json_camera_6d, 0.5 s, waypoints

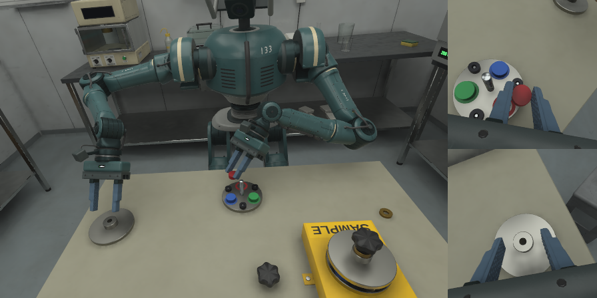R -317 154 668, -2 100 -9, -99 -1 16, 52. L 29 70 756, -50 86 6, -62 -41 67, 26. Base. Camera 552, -8 -82 -57
{"right": {"position": [-0.317, 0.154, 0.668], "rotation": [-0.154, -0.091, -0.984, -0.988, -0.008, 0.155], "gripper": 0.052}, "left": {"position": [0.029, 0.070, 0.756], "rotation": [-0.601, -0.293, -0.744, -0.623, -0.411, 0.665], "gripper": 0.026}, "base": [0.000, 0.000, 0.000]}

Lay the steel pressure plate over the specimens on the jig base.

{"right": {"position": [-0.317, 0.154, 0.668], "rotation": [-0.154, -0.090, -0.984, -0.988, -0.009, 0.155], "gripper": 0.052}, "left": {"position": [0.054, 0.084, 0.757], "rotation": [-0.604, -0.296, -0.740, -0.612, -0.423, 0.668], "gripper": 0.023}, "base": [0.000, 0.000, 0.000]}
